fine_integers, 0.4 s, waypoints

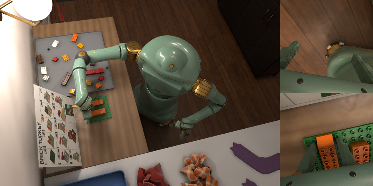R 612 -284 827, 0 1 -100, -70 -72 -1, 41. L 286 292 495, 1 0 -100, -1 -100 0, 110. Base. Camera 907 89 2122, -41 -12 -90, -48 87 11
61164,-28449,82683,-29031,11814,36,4134,28554,29218,49459,-31391,151,-116,11000,0,0,0

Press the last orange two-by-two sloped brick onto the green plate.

60428,-28755,85422,-29138,11571,-8,4134,28552,29219,49459,-31390,151,-117,11000,11,-8,1
